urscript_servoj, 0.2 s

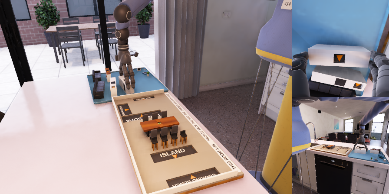R joints 103 51 -124 94 -65 6 37, 785 -446 61, 0 1 -100, -8 100 1, 152, tips 0 -94 175, 15 86 178, -15 89 178. Torso joints 846. Base. Camera 992 678 515, -25 -86 -45, -96 29 -3
servoj([1.7947, 0.8844, -2.1673, 1.6336, -1.1347, 0.1101, 0.6494])
rq_move(0)
set_thumb([0.000, -0.094, 0.175])
set_index([0.015, 0.086, 0.178])
set_middle([-0.015, 0.089, 0.178])
set_torso([0.846])
set_base([0.000, 0.000, 0.0000])

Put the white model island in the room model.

rq_move(19)
set_thumb([0.000, -0.079, 0.181])
set_index([0.015, 0.078, 0.181])
set_middle([-0.015, 0.078, 0.181])
set_base([0.000, 0.000, 0.0001])
